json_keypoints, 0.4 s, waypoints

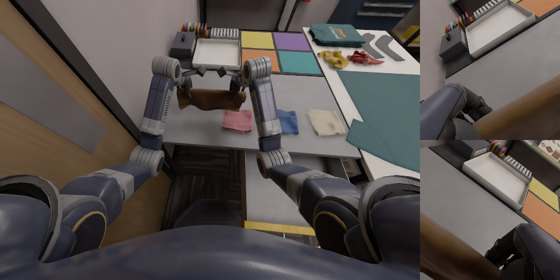R 619 -102 892, 0 11 -99, 100 0 0, 18, tips 14 26 125, 21 59 127, 5 59 126, -12 58 121, -27 52 110. L 621 96 893, 0 -10 -99, -100 0 0, 18, tips 15 -28 124, 21 -63 126, 4 -60 126, -13 -53 122, -28 -55 109. Base. Head 0 60. Camera 102 1 1371, 50 0 -87, 0 -100 0
{"right": {"points": [618.8, -115.7, 1011.2, 600.4, -102.3, 891.9, 638.0, -102.1, 892.0], "thumb": [13.6, 26.3, 125.2], "index": [20.8, 59.0, 126.7], "middle": [4.5, 58.6, 126.4], "ring": [-12.2, 58.1, 121.3], "little": [-27.3, 51.8, 109.5]}, "left": {"points": [621.2, 109.0, 1012.0, 601.8, 96.5, 892.7, 640.0, 96.4, 892.6], "thumb": [15.4, -27.9, 124.4], "index": [20.7, -62.5, 126.0], "middle": [3.7, -59.6, 125.8], "ring": [-12.8, -53.0, 121.8], "little": [-27.7, -55.1, 109.2]}, "base": [0.0, 0.0, 0.000], "head": [0.002, 1.048]}

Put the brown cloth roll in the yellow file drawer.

{"right": {"points": [618.2, -116.1, 1011.9, 607.5, -102.6, 892.6, 630.0, -102.5, 892.7], "thumb": [16.3, 48.7, 118.5], "index": [20.1, 46.1, 122.4], "middle": [4.7, 51.4, 123.1], "ring": [-12.1, 56.3, 120.6], "little": [-27.3, 51.7, 109.5]}, "left": {"points": [620.6, 108.3, 1013.0, 608.6, 95.8, 893.6, 632.0, 95.7, 893.6], "thumb": [16.9, -46.8, 118.6], "index": [20.4, -51.0, 122.5], "middle": [4.4, -54.4, 123.1], "ring": [-12.8, -52.9, 121.8], "little": [-27.7, -55.0, 109.2]}, "base": [-2.8, -9.9, -0.002], "head": [0.004, 1.047]}
